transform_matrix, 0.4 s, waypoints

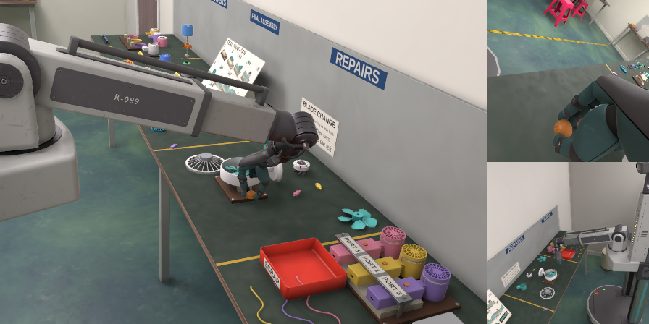R 579 -50 82, -1 0 -100, -27 96 0, 18, tips 14 30 121, 24 63 123, 6 64 123, -8 30 66, -17 31 59. Base. Camera -156 -884 712, 58 69 -44, 78 -62 7
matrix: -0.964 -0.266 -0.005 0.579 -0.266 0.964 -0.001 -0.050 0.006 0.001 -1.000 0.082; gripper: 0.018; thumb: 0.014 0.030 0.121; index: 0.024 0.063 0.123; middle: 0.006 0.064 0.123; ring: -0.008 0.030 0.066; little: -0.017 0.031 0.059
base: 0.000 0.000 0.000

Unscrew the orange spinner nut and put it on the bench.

matrix: -0.997 -0.079 -0.001 0.578 -0.079 0.997 -0.008 -0.051 0.001 -0.008 -1.000 0.030; gripper: 0.002; thumb: 0.015 0.037 0.120; index: 0.023 0.060 0.122; middle: 0.006 0.059 0.122; ring: -0.008 0.030 0.064; little: -0.016 0.031 0.060
